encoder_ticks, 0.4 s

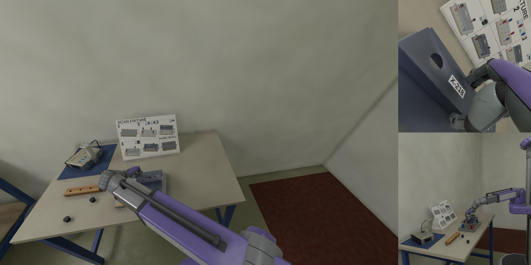R joints -45 85 117 -41 -77 50, 578 350 106, -4 -36 -93, 99 -11 -1, 44, tips 15 17 122, 24 76 123, 6 76 123, -8 29 64, -17 31 56. Torso joints 709. Base. Head -16 39. Camera 38 149 840, 74 -22 -63, -28 -96 0
1540,3019,117,1578,1166,2619,44,15,17,122,24,76,123,6,76,123,-8,29,64,-17,31,56,709,0,0,2048,1862,2495

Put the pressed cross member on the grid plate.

1540,2999,120,1576,1179,2631,30,15,45,114,23,64,122,6,61,119,-8,29,63,-16,31,58,709,0,0,2048,1862,2495
